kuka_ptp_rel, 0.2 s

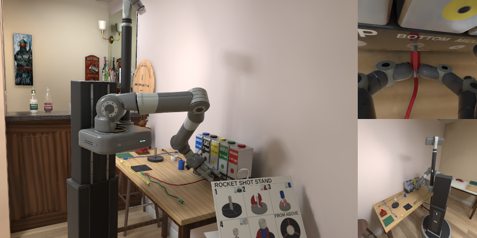R joints -47 80 48 111 69 -83 37, 185 581 41, 47 45 -76, 88 -35 33, 8, tips 0 -19 158, 30 93 176, 0 12 161, -30 94 177. Torso joints 909. Base. Camera 1119 -687 622, -68 72 -15, 72 69 5

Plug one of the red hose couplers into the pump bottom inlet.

PTP_REL {A1 -0.47, A2 -0.21, A3 0.42, A4 -0.93, A5 2.25, A6 0.00, A7 -0.82}
GRIP(0.0)
SET_thumb({thumb_x 0.0, thumb_y 4.0, thumb_z -2.0})
SET_middle({middle_x 0.0, middle_y -5.0, middle_z -4.0})
